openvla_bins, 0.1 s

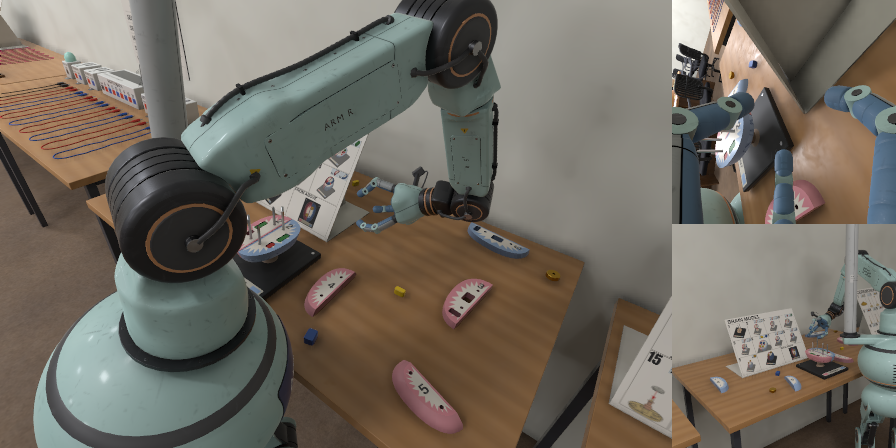R 76 -39 882, -77 5 64, 33 89 32, 67, tips 0 -36 147, 40 23 147, -37 21 147. Base. Camera 598, 4 -81 -58

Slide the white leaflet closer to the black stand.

127 122 131 135 122 136 104 128 128 128 128 128 128 128 128 128 128 128 128
